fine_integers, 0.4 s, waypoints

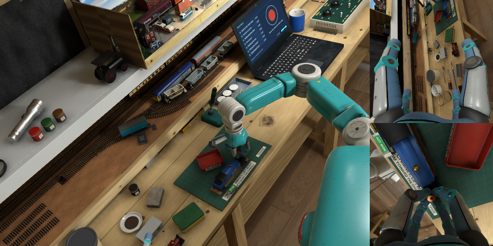R 437 -301 69, 0 0 -100, 6 -100 0, 7, tips 0 -10 124, 10 0 123, 0 10 123, -10 0 122. L 446 269 347, 39 -76 -52, -91 -24 -34, 126, tips 0 73 123, 73 0 123, 0 -73 123, -73 0 123. Base. Camera 84 495 1090, 41 -60 -68, -90 -38 -20
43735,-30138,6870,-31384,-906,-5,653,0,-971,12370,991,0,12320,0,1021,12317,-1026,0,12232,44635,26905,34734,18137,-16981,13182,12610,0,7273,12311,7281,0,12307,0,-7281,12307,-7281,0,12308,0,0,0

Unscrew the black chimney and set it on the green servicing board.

43683,-30179,7043,-27456,-15188,11,0,0,30,11849,-436,0,11496,0,-362,11520,197,0,11496,44622,26889,34740,18135,-16988,13191,12610,0,7274,12311,7281,0,12307,0,-7282,12307,-7282,0,12307,-8,0,1
